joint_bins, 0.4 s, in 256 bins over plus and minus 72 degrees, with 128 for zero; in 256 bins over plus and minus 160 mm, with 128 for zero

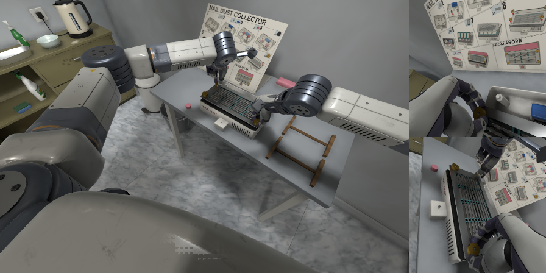R joints 85 31 -89 108 58 -64 49, 538 -3 93, 0 0 -100, 82 57 0, 17, tips 15 31 124, 24 64 126, 6 63 125, -10 40 66, -21 39 59. L joints 85 33 -87 81 49 -81 80, 693 203 91, 0 0 -100, -88 -48 0, 16, tips 16 -34 123, 24 -65 125, 6 -64 124, -10 -41 61, -21 -40 56. Torso joints 598. Base. Head 23 54. Camera 117 28 520, 54 23 -81, 39 -92 0

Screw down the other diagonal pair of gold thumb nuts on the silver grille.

128 125 127 130 120 118 148 1 130 140 122 127 122 125 127 121 124 128 128 126 129 129 126 129 133 127 131 131 139 115 0 128 128 129 128 128 128 128 129 128 127 127 126 128 127 127 128 128 128 128 128 128
